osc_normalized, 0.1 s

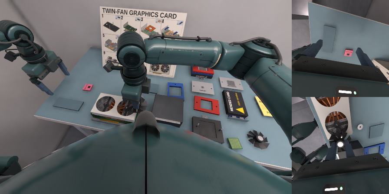R 340 32 116, 0 -1 -100, 98 -21 0, 26. L 457 382 95, 0 0 -100, 98 -20 0, 108. Base. Head 0 54. Camera 102 0 479, 58 0 -81, 0 -100 0

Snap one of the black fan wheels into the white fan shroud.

[0.012, 0.076, -0.037, 0.000, 0.000, 0.000, 1.00, 0.000, 0.000, 0.000, 0.000, 0.000, 0.000, -0.96, 0.000, 0.000, 0.000, 0.000, 0.000]
